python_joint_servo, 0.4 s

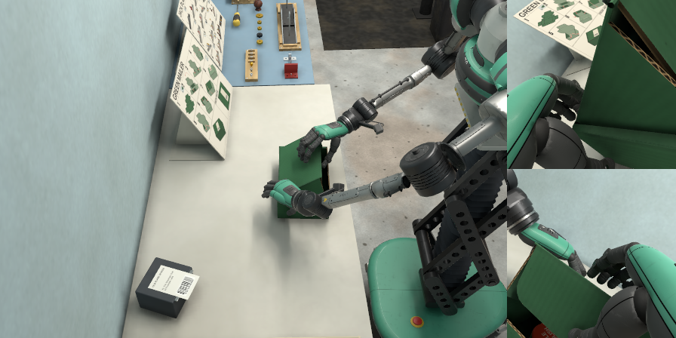R joints 6 24 -40 97 3 -12 32, 471 13 943, 43 46 -78, 73 33 60, 65, tips 14 7 124, 21 87 125, 4 88 126, -12 88 121, -27 90 109. L joints 64 29 -114 53 26 22 51, 570 105 861, 24 -29 -93, -57 73 -38, 62, tips 15 -9 124, 21 -86 125, 4 -85 125, -12 -86 122, -28 -88 109. Torso joints 423. Base. Camera 562 1242 2085, 6 -72 -69, -100 -4 -4
right.servo_j([0.106, 0.418, -0.702, 1.696, 0.047, -0.204, 0.551])
right.gripper.move(0.065)
right.move_thumb(0.014, 0.007, 0.124)
right.move_index(0.021, 0.087, 0.125)
right.move_middle(0.004, 0.088, 0.126)
right.move_ring(-0.012, 0.088, 0.121)
right.move_little(-0.027, 0.090, 0.109)
left.servo_j([1.125, 0.505, -1.981, 0.932, 0.462, 0.375, 0.895])
left.gripper.move(0.062)
left.move_thumb(0.015, -0.009, 0.124)
left.move_index(0.021, -0.086, 0.125)
left.move_middle(0.004, -0.085, 0.125)
left.move_ring(-0.012, -0.086, 0.122)
left.move_little(-0.028, -0.088, 0.109)
torso.move(0.423)
base.move(0.000, 0.000, 0.000)

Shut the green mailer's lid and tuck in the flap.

right.servo_j([0.350, 0.509, -0.897, 1.629, 0.396, -0.410, 0.634])
right.gripper.move(0.062)
right.move_thumb(0.013, 0.010, 0.125)
right.move_ring(-0.012, 0.087, 0.121)
left.servo_j([1.124, 0.505, -1.982, 0.930, 0.460, 0.379, 0.895])
left.gripper.move(0.061)
left.move_index(0.022, -0.084, 0.125)
